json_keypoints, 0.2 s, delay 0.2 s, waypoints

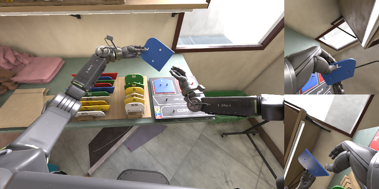R 592 -116 220, 41 85 33, 91 -41 -7, 24, tips 12 21 104, 17 58 105, 4 57 105, -10 58 102, -23 60 92. L 654 35 286, -24 -97 10, -93 26 26, 0, tips 13 -34 104, 21 -44 105, 5 -44 105, -9 -36 47, -18 -35 42. Base. Head 4 51. Camera 131 5 582, 62 5 -78, 8 -100 0
{"right": {"points": [543.7, -218.1, 180.2, 572.7, -107.0, 221.4, 612.3, -124.7, 218.3], "thumb": [12.3, 21.4, 104.4], "index": [17.4, 57.7, 105.0], "middle": [3.6, 57.5, 105.5], "ring": [-10.4, 58.3, 102.0], "little": [-22.6, 59.6, 91.5]}, "left": {"points": [682.4, 150.9, 274.9, 644.5, 37.4, 289.0, 663.1, 32.3, 283.8], "thumb": [12.7, -33.8, 103.9], "index": [20.6, -43.6, 105.5], "middle": [5.4, -44.3, 104.9], "ring": [-8.5, -36.4, 47.0], "little": [-18.5, -34.7, 42.5]}, "base": [0.0, 0.0, 0.000], "head": [0.076, 0.890]}

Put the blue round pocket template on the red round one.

{"right": {"points": [550.9, -210.2, 187.6, 575.3, -97.9, 228.6, 615.1, -114.5, 227.7], "thumb": [12.4, 21.3, 104.4], "little": [-22.6, 59.7, 91.5]}, "left": {"points": [682.5, 152.1, 276.5, 644.6, 38.6, 289.3, 663.3, 33.5, 284.1], "thumb": [19.0, -68.8, 81.9], "index": [14.1, -24.2, 95.0], "middle": [3.4, -26.5, 93.3], "ring": [-8.6, -36.6, 46.9], "little": [-17.9, -34.7, 43.4]}, "base": [0.0, -0.1, 0.000], "head": [0.078, 0.890]}
